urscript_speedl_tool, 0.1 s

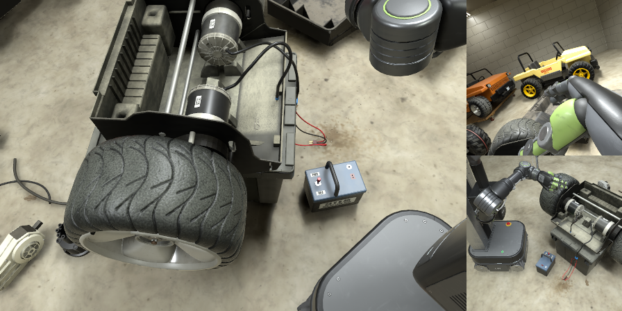R 77 330 493, -72 35 61, 60 -14 79, 83, tips 16 -2 113, 26 100 110, 7 102 114, -12 46 66, -26 44 61. Camera 1119, -9 88 47, 99 10 0

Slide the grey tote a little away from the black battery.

speedl(in_tool([-0.032, -0.016, 0.005, 0.06, -0.08, -0.02]), a=5)
rq_move(0)
set_thumb([0.000, 0.030, 0.000])
set_index([0.000, -0.025, 0.010])
set_middle([0.000, -0.030, 0.000])
set_ring([0.000, 0.000, 0.000])
set_little([0.000, 0.000, 0.000])
